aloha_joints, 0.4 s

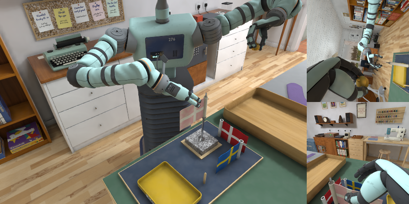R joints 78 46 -53 98 -103 56 -146, 506 39 282, -36 62 -70, 87 50 0, 38, tips 13 14 105, 18 65 105, 4 64 105. L joints 83 120 -61 121 -26 47 77, 423 278 418, 60 -29 -74, -4 92 -39, 17, tips 12 -24 104, 20 -55 105, 5 -52 105. Torso joints 229. Base. Camera 1079 -129 689, -82 4 -57, 10 99 -6
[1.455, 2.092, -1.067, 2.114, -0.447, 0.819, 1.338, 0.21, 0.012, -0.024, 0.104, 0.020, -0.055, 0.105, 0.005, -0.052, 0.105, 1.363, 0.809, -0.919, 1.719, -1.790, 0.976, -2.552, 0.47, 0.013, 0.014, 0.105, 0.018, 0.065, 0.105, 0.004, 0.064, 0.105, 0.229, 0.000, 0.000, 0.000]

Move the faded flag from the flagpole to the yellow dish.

[1.455, 2.092, -1.067, 2.114, -0.447, 0.820, 1.338, 0.03, 0.013, -0.039, 0.100, 0.019, -0.047, 0.103, 0.005, -0.045, 0.102, 1.355, 0.788, -0.934, 1.720, -1.808, 0.959, -2.540, 0.36, 0.013, 0.019, 0.105, 0.018, 0.061, 0.105, 0.004, 0.060, 0.105, 0.229, 0.000, 0.000, 0.000]
